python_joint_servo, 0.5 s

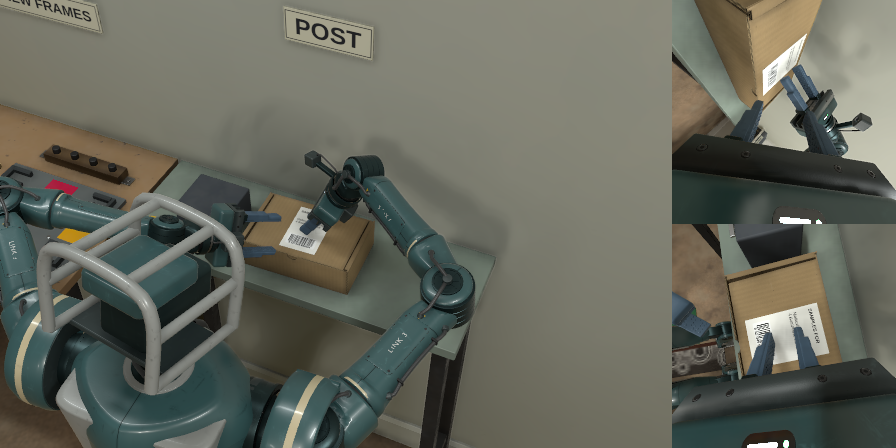R joints 102 26 -94 76 -61 67 -42, 550 -16 95, 5 54 -84, 100 -3 4, 28. L joints 105 51 -103 133 -147 38 2, 459 28 131, 66 -66 -36, 47 -1 88, 57. Torso joints 255. Base. Camera -533 -489 1266, 66 26 -71, 36 -93 0
right.servo_j([1.772, 0.447, -1.634, 1.324, -1.062, 1.172, -0.731])
right.gripper.move(0.028)
left.servo_j([1.836, 0.882, -1.790, 2.321, -2.573, 0.656, 0.034])
left.gripper.move(0.057)
torso.move(0.255)
base.move(0.000, 0.000, 0.000)

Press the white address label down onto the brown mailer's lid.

right.servo_j([1.773, 0.489, -1.672, 1.432, -1.074, 1.108, -0.687])
left.servo_j([2.082, 1.072, -1.889, 2.328, -2.195, 0.516, -0.257])
left.gripper.move(0.069)
